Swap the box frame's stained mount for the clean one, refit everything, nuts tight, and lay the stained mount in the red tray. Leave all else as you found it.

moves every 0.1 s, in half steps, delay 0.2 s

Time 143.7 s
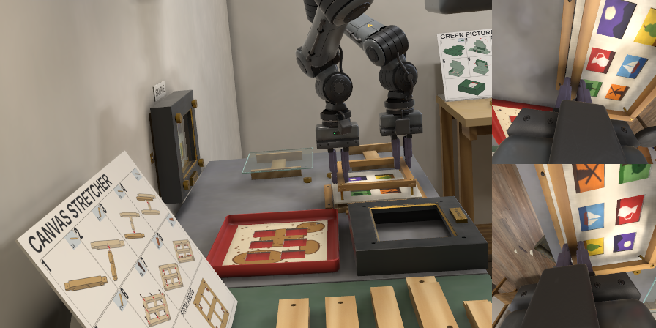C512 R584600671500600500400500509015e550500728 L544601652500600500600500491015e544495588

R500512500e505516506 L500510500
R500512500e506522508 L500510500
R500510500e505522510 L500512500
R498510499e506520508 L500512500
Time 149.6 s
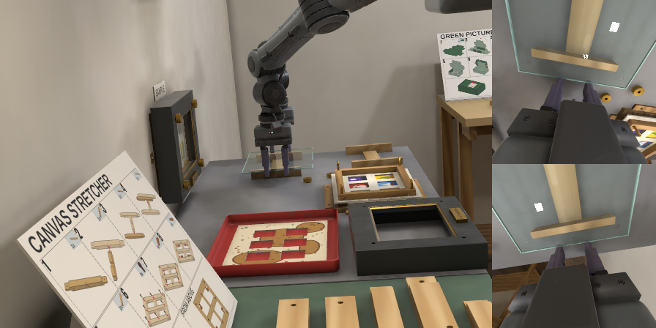C512 R516607786500600501400500509040e566487807 L509608714500600499600500491040e542502660

hold
R499486489 L501484509
R500468487 L502468507
R502446482 L506446502
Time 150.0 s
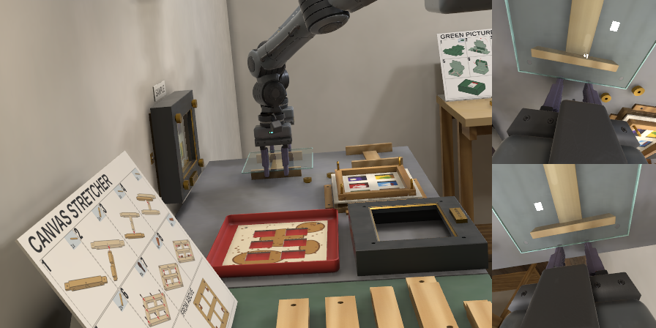C512 R516606786500600501400500509040e566487808 L510607714500600499600500491040e542502659

R509434471 L513432492e468456450
R524436445e510462516 L528436465e464454423
R538448420e504470508 L542448440e468470402
R548468402e497484497 L552464422e478484390
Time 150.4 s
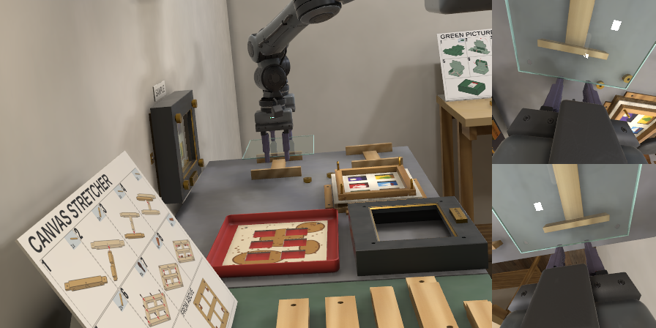C512 R519594781500600502400500509040e568480811 L512595709499600499600500491040e535494648

R554482397e489498488 L556480417e488492391
R554492396e481506479 L558490416e497496396
R555496394e476510471 L558496416e504498401
R555498394e469510465 L557498413
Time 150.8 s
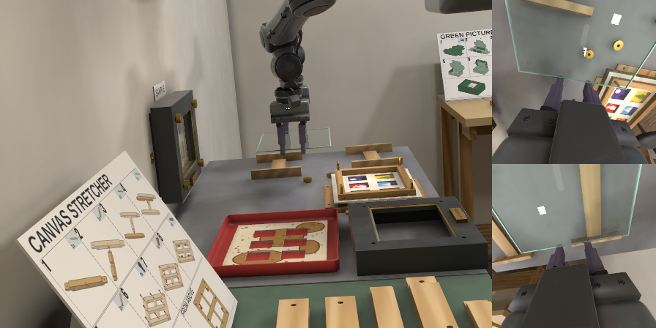C512 R530590762500600502400500509040e566478809 L523590690499600499600500491040e533491625

R555498394 L557496413
R555498392 L557496413
R557498392 L559498414
R557498394 L559498414
